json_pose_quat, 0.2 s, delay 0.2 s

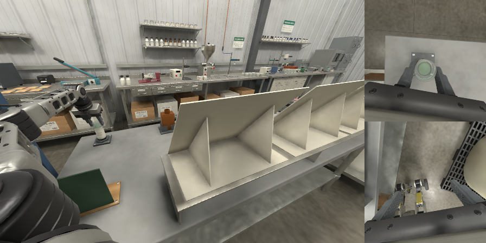R 400 -266 305, 0 0 -100, 0 -100 0, 110. L 293 793 120, 23 26 -94, 76 -66 0, 43. Base. Camera 112 56 446, 70 54 -47, 61 -79 0
{"right": {"position": [0.400, -0.266, 0.305], "rotation": [0.001, -1.000, -0.002, 0.000], "gripper": 0.110}, "left": {"position": [0.293, 0.793, 0.120], "rotation": [0.072, -0.895, -0.409, -0.162], "gripper": 0.043}, "base": [0.000, 0.000, 0.000]}

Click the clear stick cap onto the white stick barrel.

{"left": {"position": [0.292, 0.792, 0.098], "rotation": [0.072, -0.895, -0.408, -0.163], "gripper": 0.033}}
